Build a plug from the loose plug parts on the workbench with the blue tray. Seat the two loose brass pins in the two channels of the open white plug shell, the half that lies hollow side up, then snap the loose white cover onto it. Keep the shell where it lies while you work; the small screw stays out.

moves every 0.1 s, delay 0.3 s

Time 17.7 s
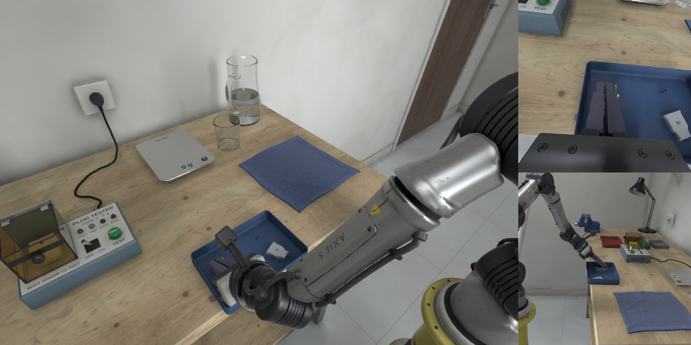C540 R483626330453564561579500561002e560531299

hold
R500499500
R500495500
R501490500
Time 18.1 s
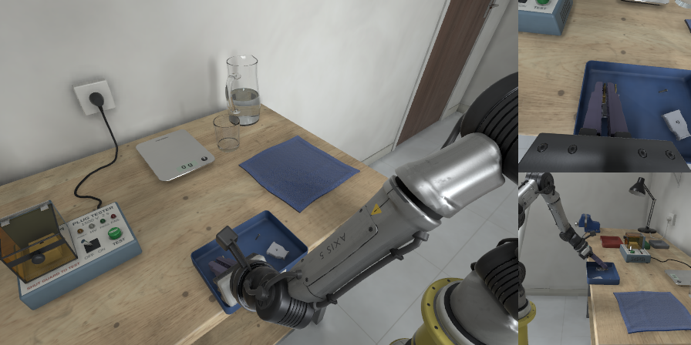C540 R483626330453564561579500561007e560531299

R504487501499499499500
R509486503498497498500
R520492507497493497500
R530498510496490495507
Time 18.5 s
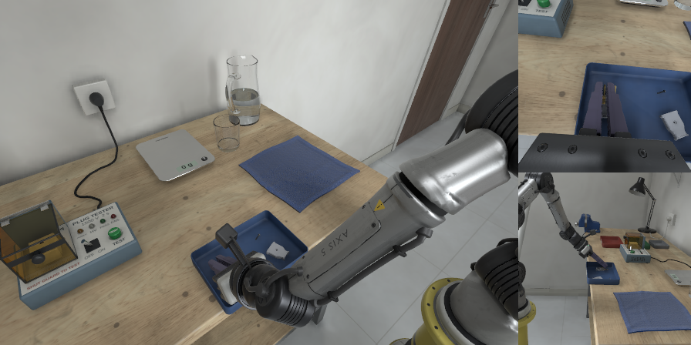C540 R484624330453564561579500561007e561530299

R538501512494488493500
R542502513493487493516
R540502512494487493500
R536502511495488493513
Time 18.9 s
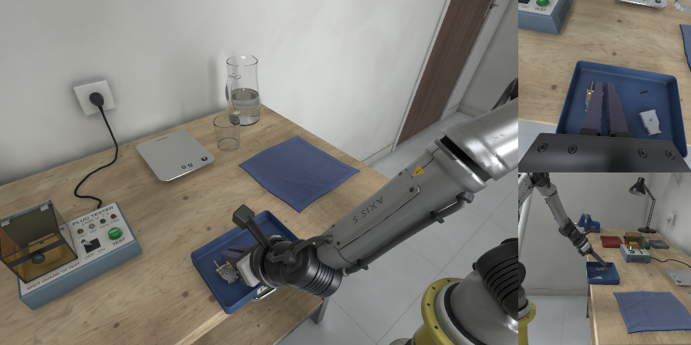C540 R492621333451569553573499569011e572523303

R526501508496492495500
R516501505497495497500
R507501502
hold
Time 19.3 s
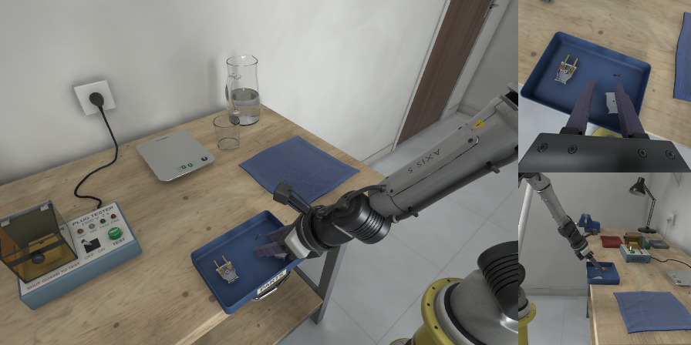C540 R509621338450578536558499582040e588517308

hold
R500502500
R500504500
R500507500
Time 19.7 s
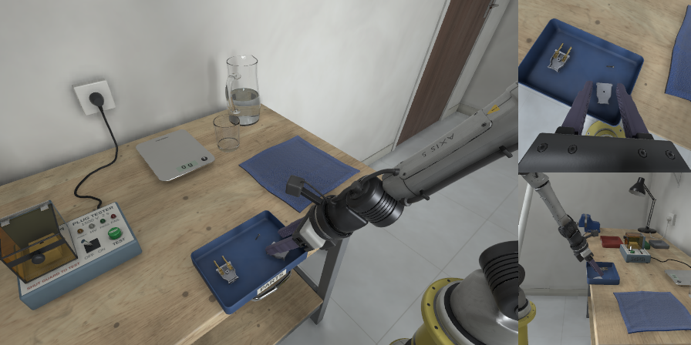C540 R513621339450581532554500584040e591516309

R500509500
R500509500500499500500
R500509501
R500507501
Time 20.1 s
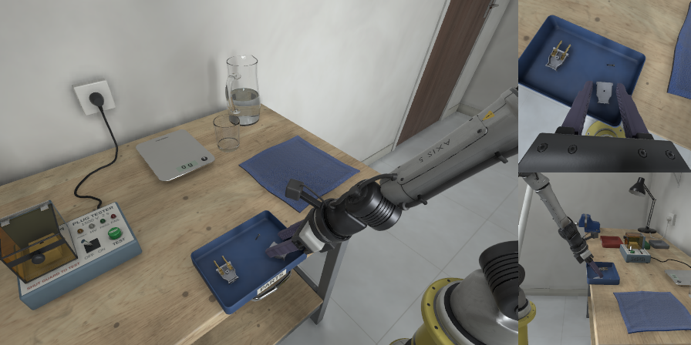C540 R513624339450581532554500584040e590517309

R500505500
hold
hold
hold
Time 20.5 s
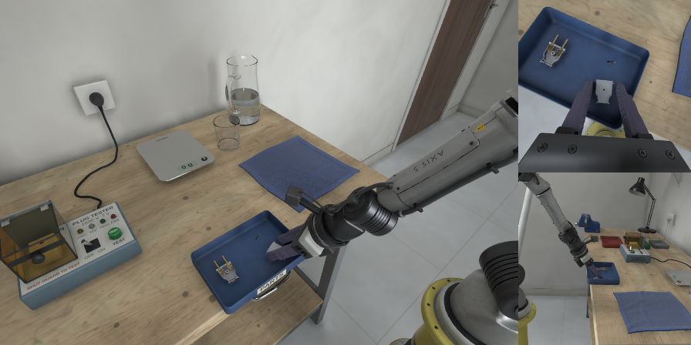C540 R513627339450581532554500584040e590520309

R500500500500500500461
hold
hold
hold
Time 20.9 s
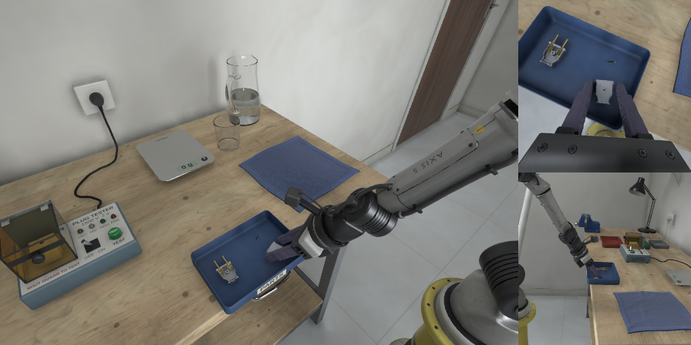C540 R513628339450581532553500585038e590521309

R500498500
R500494500
R498491498500501500500
R494488497500503500500
R487490494500506500500
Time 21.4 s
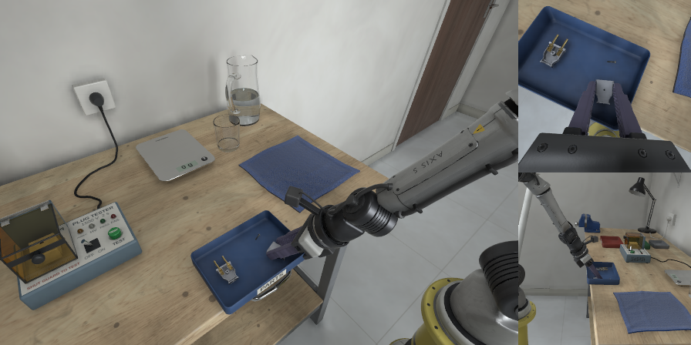C540 R513627339450581532553500584029e590520309

R478495490500509500500
R471498487500512500500
R467500484500514500500
R466500483500514501500
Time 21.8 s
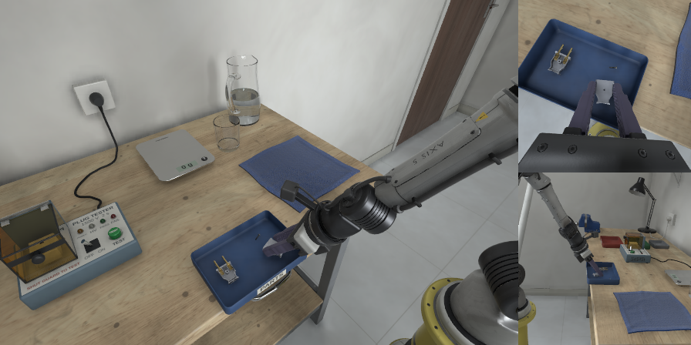C540 R510623338452581534557500582029e587516309

R468500484500513501500
R475501488500510500500
R484503492500507500500
R491503495500504500500
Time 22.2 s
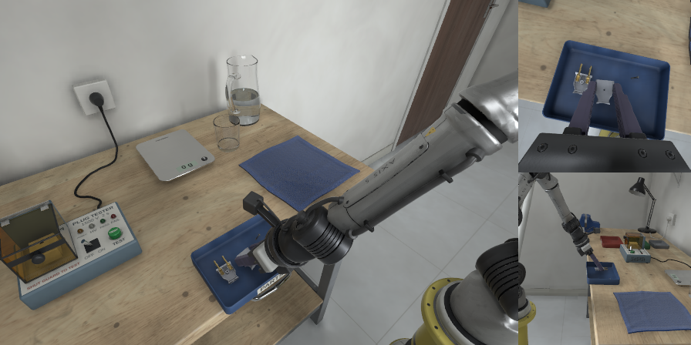C540 R497623331459581543573500569029e572518305

R496502498
R499502500
hold
hold
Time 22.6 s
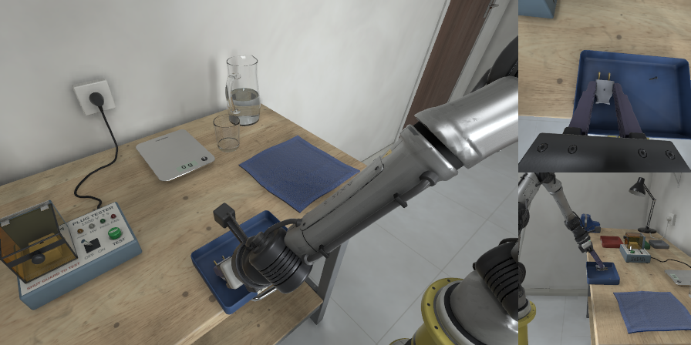C540 R489624327465581548580500560029e563522302

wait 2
R500501500
R500503500500499500500
R500504500
R501505500
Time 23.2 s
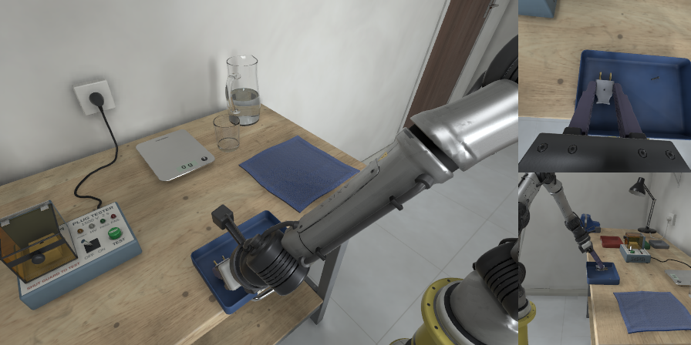C540 R489624327465581548580500560029e562522302

R501506500
R501508500
R501510500
R501510500
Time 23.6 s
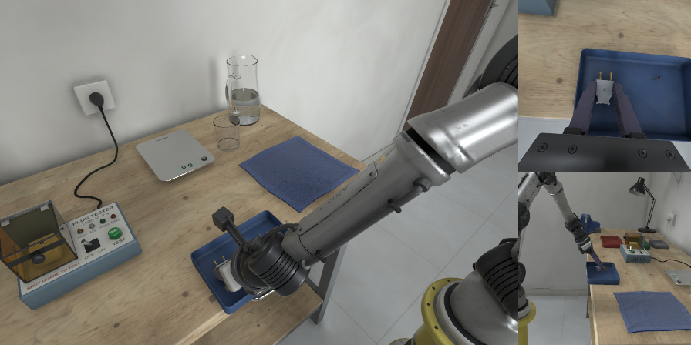C540 R489625327464580547580500560029e562522302

R501510500
hold
hold
R501506500
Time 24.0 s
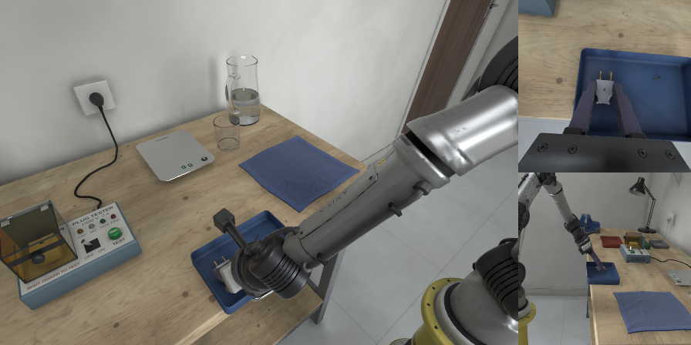C540 R488626327464580548580500560029e561523302

R501501500
R501500500
R501500501499500500511
hold
R500500500
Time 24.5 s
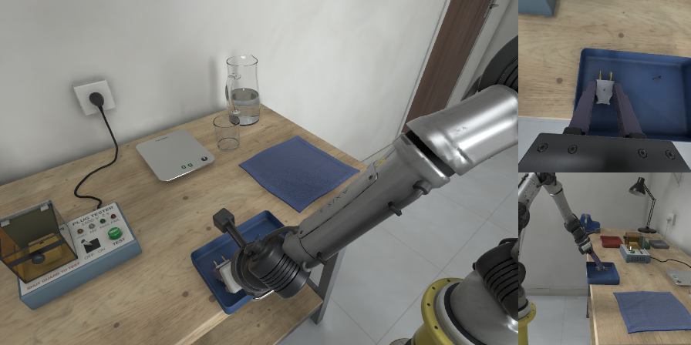C540 R489626327464580548580500560029e562523302

hold
R500499500
R500494500
R501486500
R506473500500500500503
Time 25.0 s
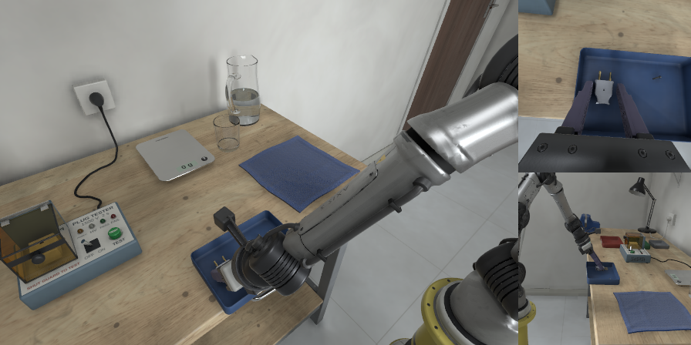C540 R489626327464581547580500560040e562522302

R511463501500500500521
R516463502
R520467502500500499524
R517476501
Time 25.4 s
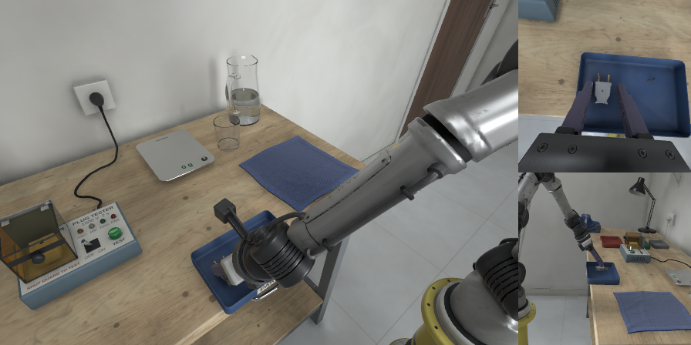C540 R490619328464581547580501560042e566519303

R511485501
R505492501
hold
hold
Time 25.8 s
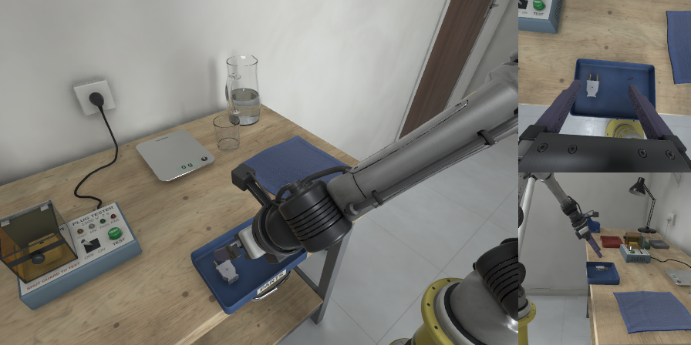C540 R497605328464581547580500560080e580513304

R500501500
hold
hold
hold
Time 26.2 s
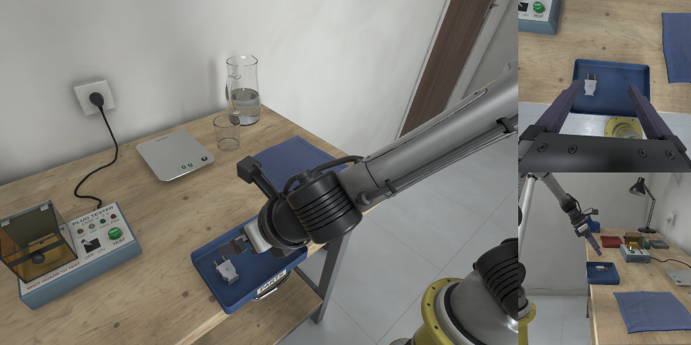C540 R499603328465581547580500560080e582512304

hold
hold
hold
hold
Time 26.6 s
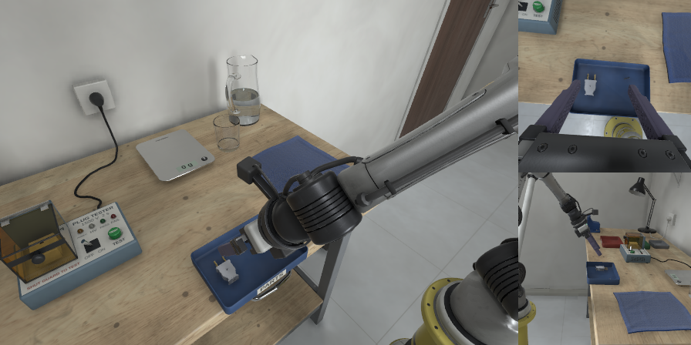C540 R499603328465581547580500560080e582512304

hold
hold
hold
hold
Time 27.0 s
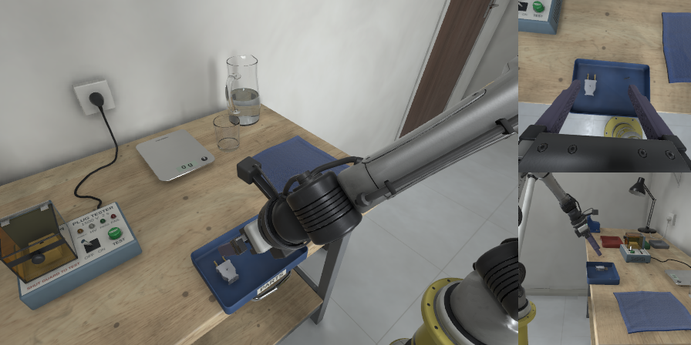C540 R499603328465581547580500560080e582512304

done
